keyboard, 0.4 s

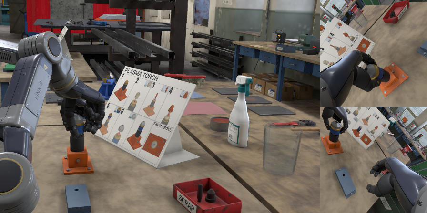R -171 309 959, 3 100 5, 65 -5 76, 31, tips 15 24 124, 23 69 125, 6 70 126, -10 40 66, -21 39 60. L -244 394 1251, 0 100 1, -100 0 -7, 35, tips 16 -22 124, 23 -72 125, 7 -72 125, -10 -42 57, -22 -41 52. Base. Camera 527, 1 25 97, 100 -4 0

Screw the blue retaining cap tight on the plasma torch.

L> d1 e33 x15 thumb -2 -1 0 ring 0 -1 -1 little -1 -2 -2
